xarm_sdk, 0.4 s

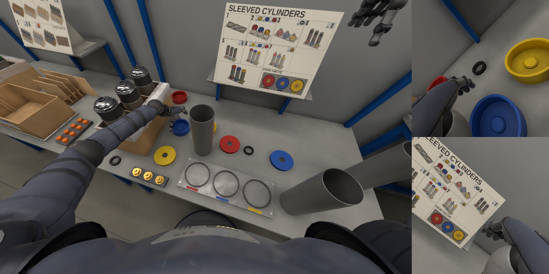R 500 -360 1288, 0 0 -100, 97 -26 0, 96, tips 15 -12 123, 21 106 124, 4 106 125, -13 107 122, -28 104 102. L 671 162 776, 0 0 -100, -87 50 0, 96, tips 15 29 113, 21 -123 113, 4 -123 114, -13 -124 110, -29 -119 90. Base. Head 0 55. Camera 122 0 1402, 57 0 -82, 0 -100 0
right.set_servo_cartesian([499.5, -359.7, 1288.4, 179.8, 0.0, 75.1])
right.set_gripper_position(850)
right.move_thumb(15.0, -12.0, 123.1)
right.move_index(21.1, 105.6, 124.2)
right.move_middle(4.0, 106.3, 125.3)
right.move_ring(-12.5, 106.7, 121.6)
right.move_little(-28.1, 104.4, 102.2)
left.set_servo_cartesian([670.7, 162.3, 776.5, -179.9, 0.0, -119.8])
left.set_gripper_position(850)
left.move_thumb(15.4, 29.0, 112.5)
left.move_index(21.0, -122.5, 113.1)
left.move_middle(3.9, -123.3, 114.3)
left.move_ring(-12.6, -123.9, 110.2)
left.move_little(-29.1, -119.3, 89.9)
base.move(0.0, 0.0, 0.0)
head.move(-0.1, 55.0)

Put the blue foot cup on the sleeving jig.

right.set_servo_cartesian([499.5, -359.6, 1288.4, 179.8, 0.0, 75.1])
left.set_servo_cartesian([670.3, 162.5, 741.7, -179.9, 0.1, -119.8])
left.move_thumb(15.5, 29.3, 112.4)
left.move_index(21.0, -122.0, 113.3)
left.move_middle(3.9, -123.5, 114.2)
left.move_ring(-12.6, -124.2, 109.6)
left.move_little(-29.1, -119.9, 90.4)
